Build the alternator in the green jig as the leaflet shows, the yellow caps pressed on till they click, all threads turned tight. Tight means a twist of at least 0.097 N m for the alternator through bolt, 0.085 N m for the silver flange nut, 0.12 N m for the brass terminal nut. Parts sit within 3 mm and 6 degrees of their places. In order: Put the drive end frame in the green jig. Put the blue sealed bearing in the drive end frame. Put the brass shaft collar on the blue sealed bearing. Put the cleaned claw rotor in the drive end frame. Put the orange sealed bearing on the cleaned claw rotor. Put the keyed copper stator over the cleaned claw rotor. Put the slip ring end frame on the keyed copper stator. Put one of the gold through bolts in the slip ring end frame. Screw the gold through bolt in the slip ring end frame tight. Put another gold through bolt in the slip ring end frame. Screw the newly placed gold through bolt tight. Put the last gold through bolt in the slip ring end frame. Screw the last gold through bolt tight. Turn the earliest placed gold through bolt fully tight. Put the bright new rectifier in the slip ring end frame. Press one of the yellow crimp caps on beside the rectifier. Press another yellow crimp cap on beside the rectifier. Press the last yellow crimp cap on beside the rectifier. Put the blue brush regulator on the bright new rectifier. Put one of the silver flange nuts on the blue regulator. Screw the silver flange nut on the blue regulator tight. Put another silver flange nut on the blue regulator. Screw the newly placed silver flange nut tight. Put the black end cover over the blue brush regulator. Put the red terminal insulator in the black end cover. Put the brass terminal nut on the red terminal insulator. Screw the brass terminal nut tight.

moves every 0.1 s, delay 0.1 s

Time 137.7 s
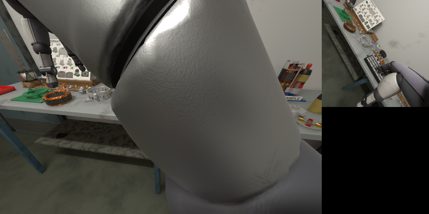C532 R463516305500600500492500600081t513490603i518589604m503590605r489590602e517523261 E496531

hold
E510499
E535498
E569496
E599495
E614494
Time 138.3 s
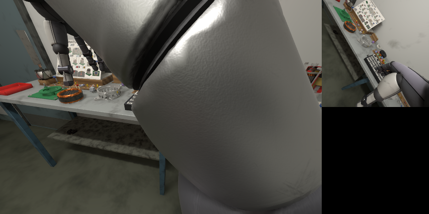C531 R471517309500600500502500600081t513490603i518589604m503590605r489590602e520523259 E502531

E607494
E580495
hold
hold
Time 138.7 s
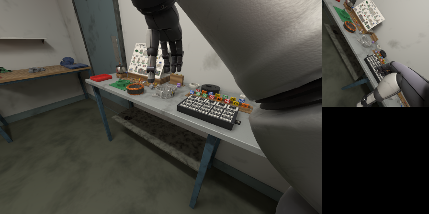C530 R508517316500600500544500590081t513490603i518589604m503590605r489590602e532524250 E527529

hold
hold
hold
hold
hold
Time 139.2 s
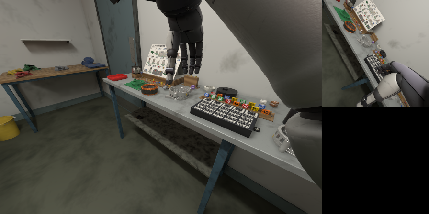C530 R514517315500600500551500586081t513490603i518589604m503590605r489590602e533524248 E531529

R500499500
R500496500e500496500
R500492500e500492500
R500486500e501486500
R500481500e501481500
R499476500e500476500
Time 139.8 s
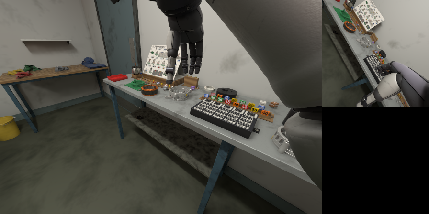C530 R515517315500600500551500586081t513490603i518589604m503590605r489590602e533524248 E531529

R499472500e497474501
R499467500e490476504
R500466500e487477505
R500467500e486478505
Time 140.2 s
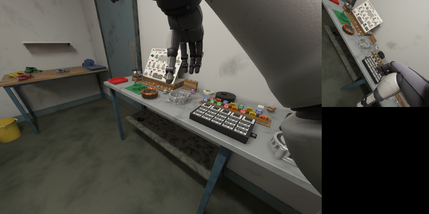C530 R514517315500600500551500586081t513490603i518589604m503590605r489590602e532524248 E531529

R500470500e491476503
R499473500e499473500
R499473500e501472500
R500504500e530479489
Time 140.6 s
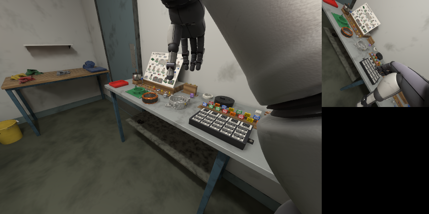C530 R515515315499600500551500586081t513490603i518589604m503590605r489590602e529525249 E531529

Re514501494
Re493523502
hold
hold
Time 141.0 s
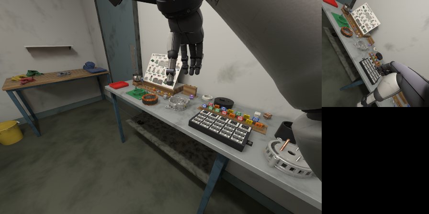C530 R515517315500600500551500586081t513490603i518589604m503590605r489590602e532524248 E531529

E497502
E479515
R500500500 E448535
E414559
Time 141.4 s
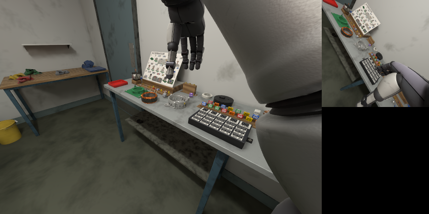C530 R514515315499600500549500587081t513490603i518589604m503590605r489590602e529525250 E530530

E390575
R500500500 E531479
hold
hold
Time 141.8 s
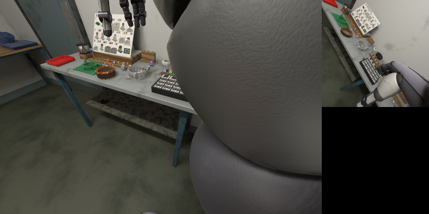C543 R487510315499600500521500598081t513490603i518589604m503590605r489590602e521521257 E513542

hold
hold
R500500500500500500500
hold
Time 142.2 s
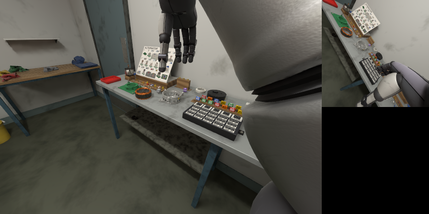C532 R511514315499600500546500589081t513490603i518589604m503590605r489590602e528525251 E528531

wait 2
Rr500497501
Ri501500500m501500500r500480500
Ri502500500r501451484
Rm502500500r502449462
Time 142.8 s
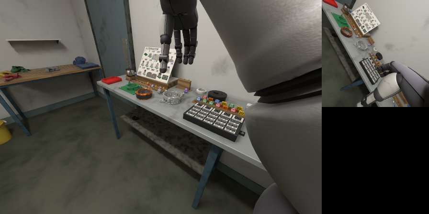C532 R511514315499600500547500589081t513490603i518589604m504590605r489578603e528525251 E528531

Rr502466456
Rr501489471
Rr501498489
Rr500500495
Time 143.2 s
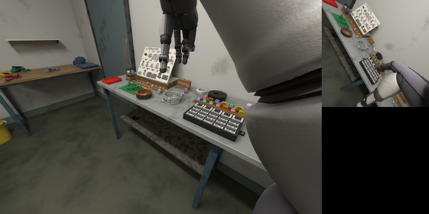C532 R511514315499600500547500589081t513489603i520589604m505590605r491533560e528525251 E528531

R502501500r500501496
R507505499r500501497
R514509499
R521514497
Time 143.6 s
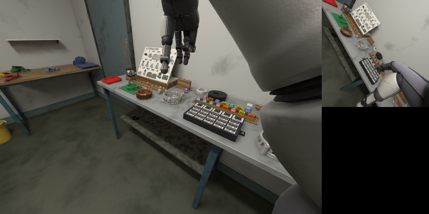C532 R512515315500600500547500588081t513489603i520589604m505590605r492534556e530524250 E528531

R526518497
R530521496
R534524496
R539527495e556504487
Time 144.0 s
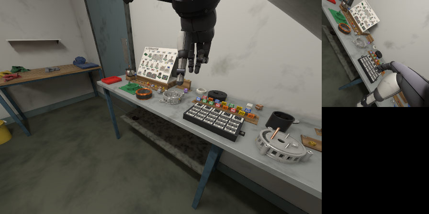C532 R520520314500600500547500588081t513489603i520589604m505590605r492534556e546520246 E528531

R542530495e556507487
R545532495e554511485
R546533495
R545532495
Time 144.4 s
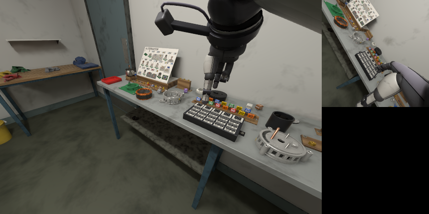C532 R534530313499600500547500588081t513489603i520589604m505590605r492534556e564522241 E528531

R542530495
R539528496
R535526496
R533523497
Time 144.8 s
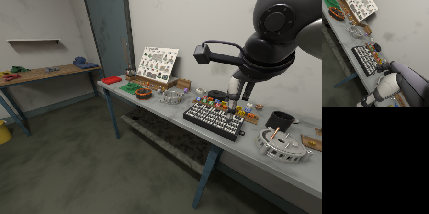C532 R548540312499600500547500588081t513489603i520589604m505590605r492534556e578526236 E528531

R527520497
R518513498
hold
hold
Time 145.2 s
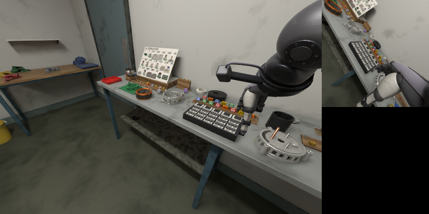C532 R556546311499600500547500588081t513489603i520589604m505590605r492534556e585531232 E528531

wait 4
R498498500
hold
hold
hold
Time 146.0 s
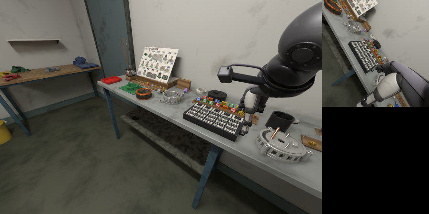C532 R557546311499600500547500588081t513489603i520589604m505590605r492534556e586531232 E528531

hold
R499498500
R499494500e500494500
R499489500e500489500
R499482500e501482500
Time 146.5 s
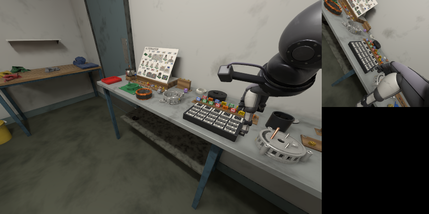C532 R557546311499600500547500588081t513489603i520589604m505590605r492534556e586531232 E528531

R499477500e500477500
R499471500e499473501
R499467500e498471501
R498467500e498471501
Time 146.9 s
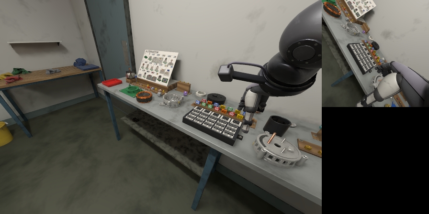C532 R557545311499600500547500588081t513489603i520589604m505590605r492534556e586532232 E528531

R498469501e499471501
R498470501e499471500
R499472501e500472500
R499472500e500472500
